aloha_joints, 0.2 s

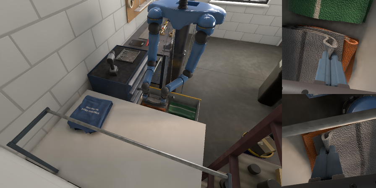R joints -15 5 85 1 -97 -82, 429 -121 755, -11 -1 -99, -99 -12 11, 5. L joints -23 3 87 3 -96 -60, 400 64 754, -12 -2 -99, 99 12 -12, 5. Torso joints 707. Base. Camera 1305 305 1902, -59 -33 -74, -47 88 -2
[-0.404, 0.059, 1.517, 0.060, -1.676, -1.040, 0.05, -0.255, 0.089, 1.484, 0.016, -1.685, -1.439, 0.05, 0.707, 0.000, 0.000, 0.000]

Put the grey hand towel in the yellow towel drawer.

[-0.389, 0.095, 1.456, 0.063, -1.668, -1.056, 0.00, -0.253, 0.129, 1.416, 0.014, -1.676, -1.442, 0.00, 0.707, 0.000, 0.000, 0.000]
